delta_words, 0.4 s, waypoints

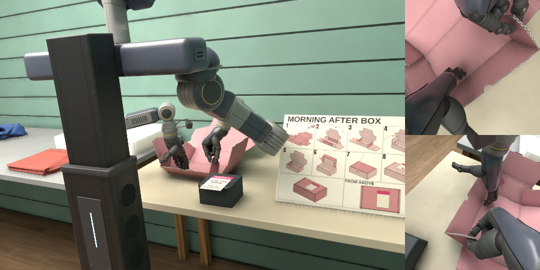R 7 453 1310, 6 91 -40, -84 26 47, 0, tips 15 40 123, 17 52 125, 7 44 64, -10 41 57, -22 41 52. L -160 482 1332, -31 83 -46, -47 -56 -69, 96, tips 15 36 106, 21 -130 107, 4 -130 108, -12 -131 104, -31 -125 84. Base. Camera 532, -2 25 97, 100 8 0

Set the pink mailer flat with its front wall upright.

R right 6 near 13 ccw 2t503522490i505478488m500501499r500502499l500500500 L right 5 near 20 ccw 2t500500500i499500499m500500500r500500500l500500500 B500500500
